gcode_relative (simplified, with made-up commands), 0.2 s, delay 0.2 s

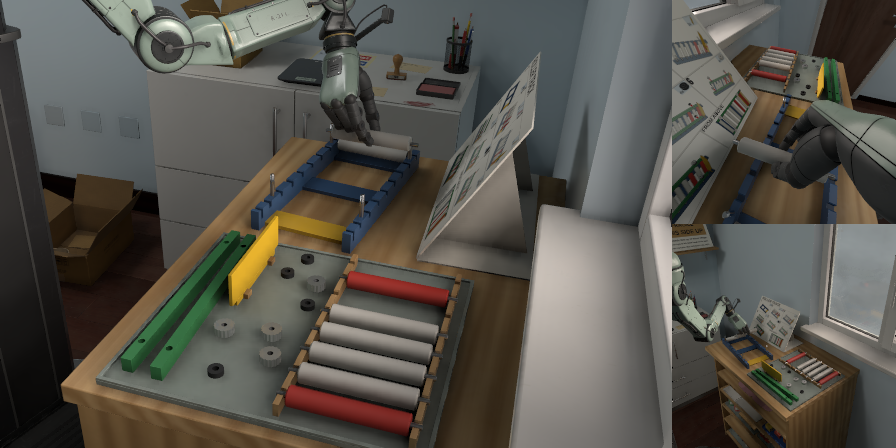R 518 440 125, 39 26 -89, 18 -96 -20, 10, tips 19 36 148, 21 76 150, 9 54 75, -13 51 67. Base. Camera 1153 -718 668, -45 74 -49, 84 54 4

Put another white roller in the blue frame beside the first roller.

G91 G1 X-15.9 Y22.7 Z-25.8 A0.6 B0.2 C-0.3 S0.0
